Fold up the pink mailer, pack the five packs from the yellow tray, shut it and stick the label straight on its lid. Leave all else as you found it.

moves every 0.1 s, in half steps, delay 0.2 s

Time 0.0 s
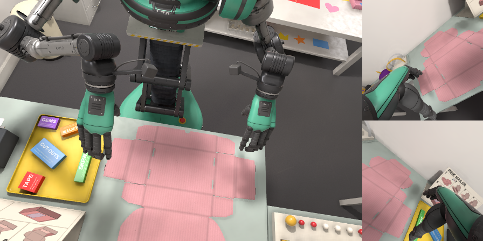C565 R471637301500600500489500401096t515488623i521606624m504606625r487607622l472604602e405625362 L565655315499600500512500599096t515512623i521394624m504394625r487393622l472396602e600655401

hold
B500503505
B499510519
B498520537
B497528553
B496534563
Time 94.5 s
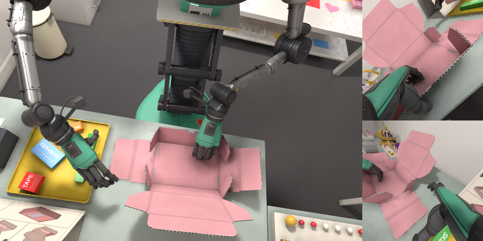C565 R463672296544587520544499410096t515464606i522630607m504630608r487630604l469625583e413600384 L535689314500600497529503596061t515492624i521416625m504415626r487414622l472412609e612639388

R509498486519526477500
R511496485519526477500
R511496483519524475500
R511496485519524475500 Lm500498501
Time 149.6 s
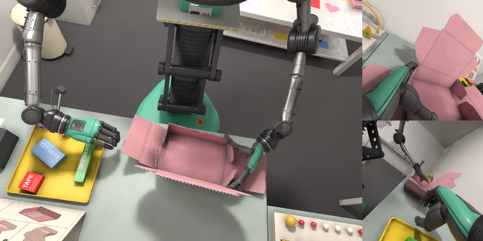C565 R461680315553585492584447487034t515522624i521571625m504572625r488573622l473575609e416611389 L554680297408538505503493600096t527538605i523366605m504360614r484363605l469376584e622636395

hold
hold
R500498500
hold
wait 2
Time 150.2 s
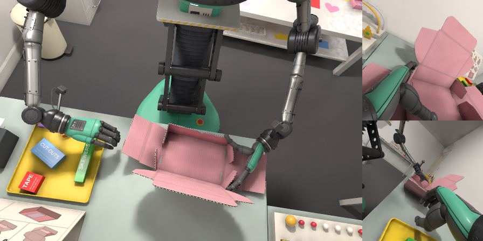C565 R461680315552585492584447487034t515522624i521571625m504572625r488573622l473575609e416611390 L554680297408538506503493600096t527538605i523365604m504360614r484363605l469376584e622636395

R498490504502506508500t500494500i500506500m500506500r500506500l500505500
R498476510505512516500t500488500i500512500m500512500r500511500l500509500
R497464516507516522500t500485500i500514500m501514500r500514500l500513500
R497458518507518526500i500510500
R495456518507518530500
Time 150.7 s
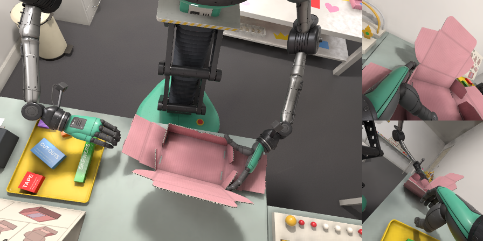C565 R461678316547588492586452483045t515517624i521577625m503577625r488578622l473579609e413608393 L554680297408538506503492600096t527538605i523365604m504360614r484363605l469376584e622636394

R497454518509520530500l500501500 Li501501501
R503456516509520526500 Li501501502
R513464515509522524500 Li501501501
R535474512509528520500
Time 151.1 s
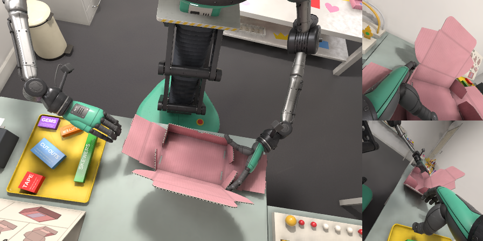C565 R459669320528596492591471469065t515507624i521587625m504587625r488587622l473589609e405595401 L554680297408538506503493600096t527538605i523365604m504360614r484363605l469376584e622636395

R559482513509534516500 Li500502501
R577488510509538514500
R582490508509538512500
R584490508510538509500
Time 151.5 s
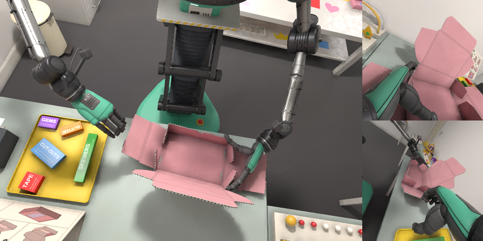C565 R465664323512599495586487450065t515506624i521587625m504587625r488587622l473589609e403587404 L554680297407538505503493600096t527538605i523365604m504360614r484363605l469376584e622636395

R584492508511540511500
R582492504509542512500
R580494500506542510500e533554444
R578498494506542508500
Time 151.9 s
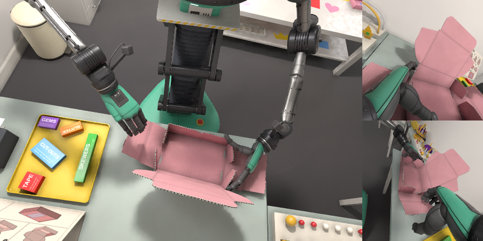C565 R482662325503600501570498429065t515506624i521587625m504587625r488587622l473589609e405592399 L554680297408538505503493600096t527538605i523366605m504360614r484363605l469376584e622636395

R574502488506540504500
R571506486506540502500
R569508487506540502500
R569510487506540504500
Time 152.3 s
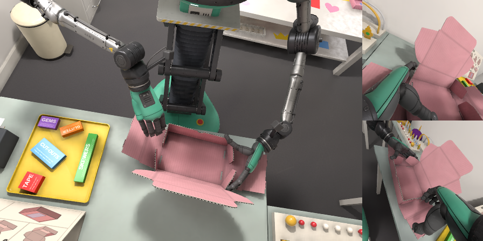C565 R498661325498600505547506412065t515506624i521587625m504587625r488587622l473589609e413604387 L554680297408538505503493600096t527538605i523366605m504360614r484363605l469376584e622636395

R569510487506540504500
R569510487506538502500
R567510487506538502500e586534456
R558522489504532502500e578528466
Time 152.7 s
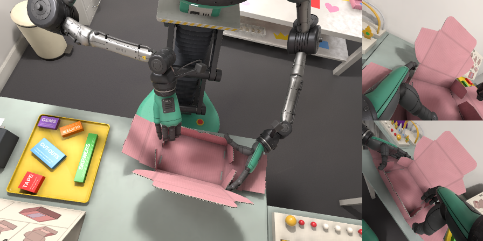C565 R512663322499599510520510403065t515506624i521587625m504587625r488587622l473589609e428616376 L554680297408538505503493600096t527538605i523366605m504360614r484363605l469376584e622636395

R548536490502526502500e563524479
R528556495502516502500
R510568498
R500574498
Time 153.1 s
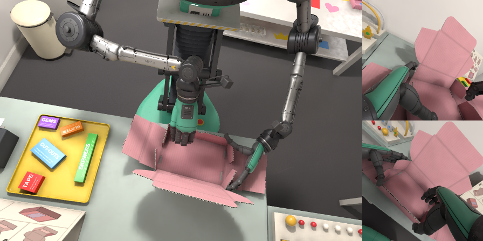C565 R524667320501599514496514401065t515506624i521587625m504587625r488587622l473589609e444623369 L554680297407538505503493600096t527538605i523366605m504360614r484363605l469376584e622636395

R498570498
R498556500
R500540498
R500530498
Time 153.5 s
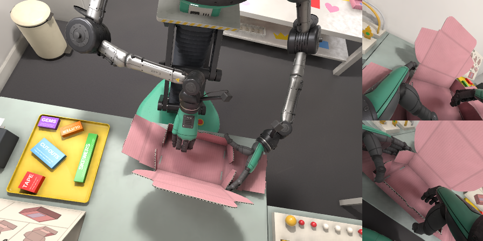C565 R525681319500599515493515401065t515506624i521587625m504587625r488587622l473589609e447627371 L554680297408538505503493600096t527538605i523366605m504360614r484363605l469376584e622636395

R500526498
R498520500
hold
Ri501503501m499502501
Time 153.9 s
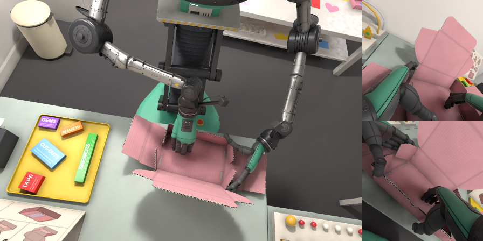C565 R525687319501599513494513401064t515506624i520585625m504586625r488587622l473589609e448628372 L554680297408538505503493600096t527538605i523366605m504360614r484363605l469376584e622636395

Ri501504501
Rt501507501m499503501
Rt502518500i501503500
Rt502517500
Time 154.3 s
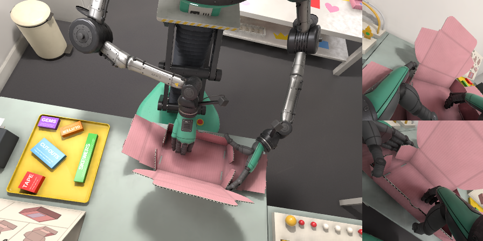C565 R525687318501599511493512401063t515506624i520584625m504585625r488587622l473589609e448628373 L554680297408538505503493600096t527538605i523366605m504360614r484363605l469376584e622636395

hold
Rt501510500
Rt502514499m500502501
Rt502518498
hold
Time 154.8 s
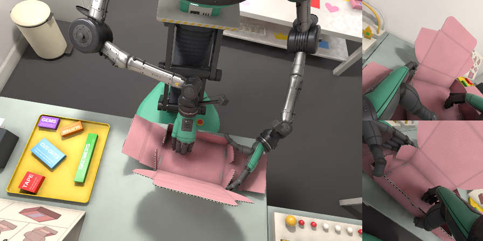C565 R526687319501599511494511401051t517520625i520585625m504586625r488587622l473589609e448628373 L554680297408538505503493600096t527538605i523366605m504360614r484363605l469376584e622636395

Rt501515498
Rt500513498
hold
R496518498
hold
Lt494500501i500499500
L500504498500500498500t498500500i500499500
L502500496506502498500t499500500
L502496494508502498500t499500500i500500499m500499499r500499499l500499498
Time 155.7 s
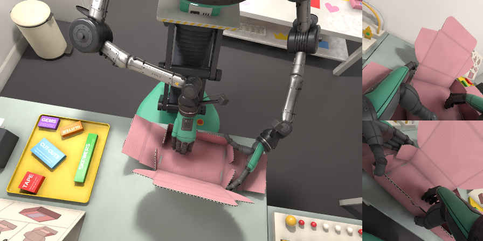C565 R526687319501599512494512401050t517522626i520587625m504588625r488587622l473589609e448628373 L554680297408538505503493600096t527538605i523365605m504360614r484363605l469376584e622636395

L504494494510502498500t501500500i500499498m500498498r500498498
L504492494512502495500t501500500m500497497r500497497
L504492492512502495500t497500500i500501500m500501498r501498496
L501492482512506497500t493499501i499504503m500504499r502500496
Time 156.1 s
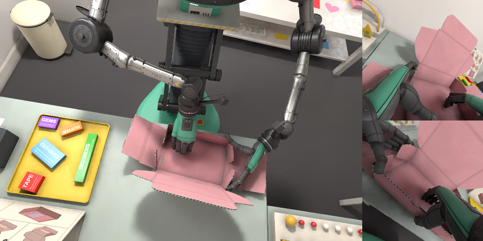C565 R526687319501599512494512401050t517522626i520587625m504588625r488587622l473589609e448629373 L555680297408539508504487599096t527538605i523364604m504360613r484363605l470376585e625634393

L499494474512512499500t491499501i499505503m500507497r503504499l499498498
L498494466512514501500t493499501i499504503m500505495r502505502
L496496468512516501500t495499500m500503496r502505503
L485496477508516502500i499502501m500503498r501504502
